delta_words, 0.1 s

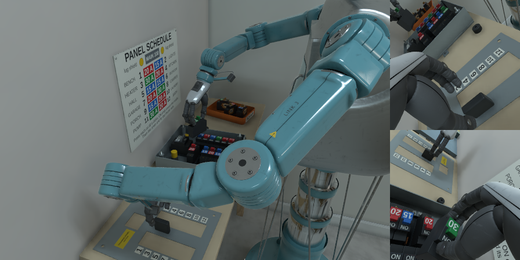R -6 464 858, 0 100 0, -70 0 -71, 37, tips 15 20 124, 24 72 125, 6 72 125. L -119 568 514, 0 100 0, -39 0 -92, 52, tips 15 -13 124, 24 -80 126, 6 -80 126. Base. Camera 631, -2 51 86, 100 3 0

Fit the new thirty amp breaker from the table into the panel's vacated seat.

R right 2 near 17 ccw 10 close 15t503537488i498481495m499482494 L right 0 open 1t500500500i500500500m500500500 B500500500
